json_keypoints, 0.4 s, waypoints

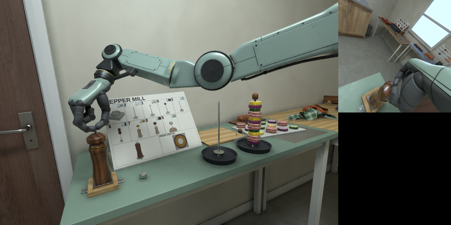R 813 135 187, 0 0 -100, 23 97 0, 0, tips 23 45 128, 25 65 130, 8 53 78, -14 50 70. Base. Camera 404 488 325, 40 -90 -19, -92 -39 -6
{"arm": {"points": [813.9, 135.1, 307.4, 811.1, 125.3, 187.4, 815.7, 144.7, 187.4], "thumb": [22.6, 44.6, 128.2], "index": [25.3, 65.0, 130.4], "middle": [8.4, 52.9, 78.3], "ring": [-13.7, 49.7, 70.3]}, "base": [0.0, 0.0, 0.000]}

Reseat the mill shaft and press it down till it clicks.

{"arm": {"points": [813.5, 133.1, 305.2, 810.7, 123.9, 185.2, 815.5, 143.3, 185.2], "thumb": [23.2, 47.6, 126.9], "index": [25.2, 63.0, 129.6], "ring": [-13.7, 49.6, 70.2]}, "base": [0.4, 0.0, 0.000]}
